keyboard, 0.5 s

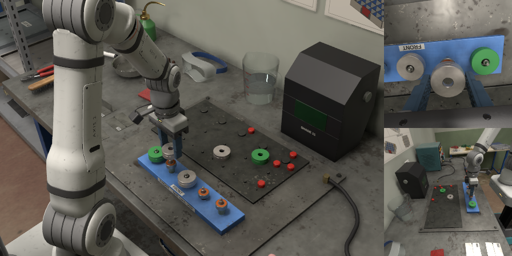R -100 812 970, 1 100 1, -63 0 77, 49. Base. Camera 1823, -3 61 79, 100 5 0

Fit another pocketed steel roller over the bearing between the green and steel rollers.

> a2 f6 s1 x15
